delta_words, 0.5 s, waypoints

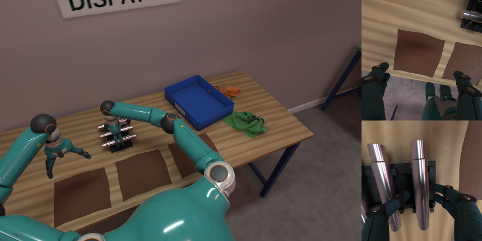R -322 929 743, 1 100 1, 39 1 -92, 46, tips 0 -32 146, 12 31 146, -12 31 146. L -435 763 482, 0 100 0, 85 0 53, 126, tips 0 75 145, 12 -74 147, -12 -74 147. Base. Camera 977, 1 72 69, 100 -1 0

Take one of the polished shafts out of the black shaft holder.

R right 1 down 2 near 1 close 10t500505500i500495500m500495500
